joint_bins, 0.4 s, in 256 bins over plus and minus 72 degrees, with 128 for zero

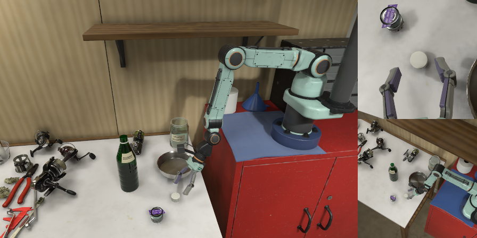R joints -3 77 2 99 -13 -31 -25, 448 91 53, 56 26 -79, 41 -91 0, 52. Camera 544 698 661, -12 -86 -49, -99 14 0

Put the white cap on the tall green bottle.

127 137 129 114 130 132 130 133
